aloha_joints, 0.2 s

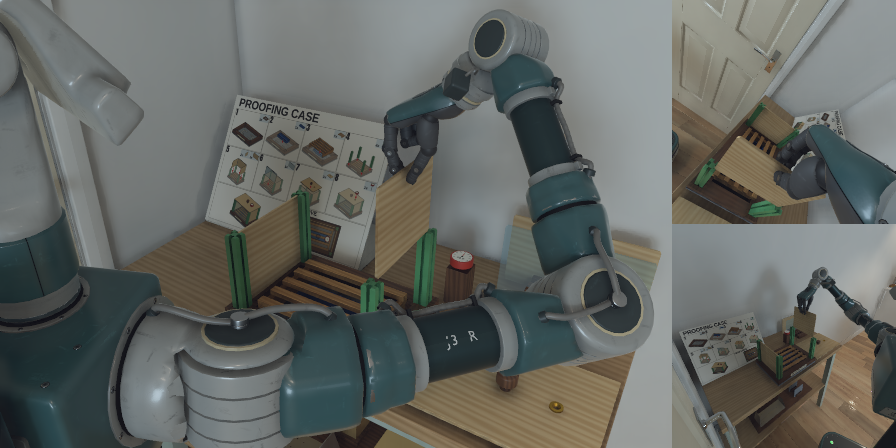R joints 81 64 -41 92 113 -98 -31, 482 -271 320, 2 6 -100, 38 92 7, 0, tips 15 39 124, 24 53 126, 6 53 125, -10 43 56, -22 42 51. Torso joints 609. Base. Camera -279 -318 662, 86 17 -49, 19 -98 -1
[1.422, 1.122, -0.723, 1.607, 1.979, -1.703, -0.543, 0.00, 0.015, 0.039, 0.124, 0.024, 0.053, 0.126, 0.006, 0.053, 0.125, -0.010, 0.043, 0.056, -0.022, 0.042, 0.051, 0.609, 0.000, 0.000, 0.000]

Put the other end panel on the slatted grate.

[1.408, 1.145, -0.747, 1.628, 1.988, -1.667, -0.557, 0.00, 0.017, 0.055, 0.118, 0.022, 0.045, 0.122, 0.005, 0.045, 0.121, -0.010, 0.043, 0.056, -0.022, 0.042, 0.050, 0.610, 0.000, 0.000, 0.000]
